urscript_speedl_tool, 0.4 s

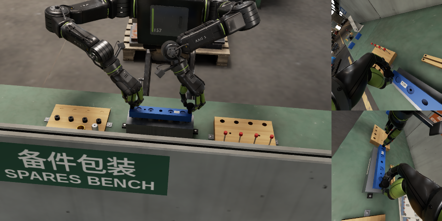R -91 928 1051, -1 100 0, 91 0 -42, 20, tips 14 30 124, 24 65 125, 6 64 125, -10 41 63, -21 39 57. L 128 928 1035, 0 100 1, -84 0 54, 20, tips 16 -29 124, 23 -64 125, 5 -65 125, -10 -40 63, -21 -39 57. Base. Camera 1869, 3 68 73, 100 -4 0

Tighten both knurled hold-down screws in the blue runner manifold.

speedl(in_tool([0.000, 0.001, 0.000, 0.01, 0.01, 1.42]), a=5) # right
rq_move(243) # right
set_thumb([0.003, 0.017, -0.007]) # right
set_index([0.000, -0.007, -0.002]) # right
set_middle([-0.002, -0.006, -0.004]) # right
set_ring([0.000, 0.000, -0.006]) # right
set_little([-0.001, 0.000, -0.004]) # right
speedl(in_tool([-0.001, -0.002, 0.000, 0.01, -0.01, 1.44]), a=5) # left
rq_move(243) # left
set_thumb([0.001, -0.022, -0.010]) # left
set_index([0.000, 0.009, -0.004]) # left
set_middle([0.000, 0.008, -0.004]) # left
set_ring([0.000, 0.000, -0.006]) # left
set_little([-0.001, 0.000, -0.007]) # left
set_base([0.000, 0.000, 0.000])
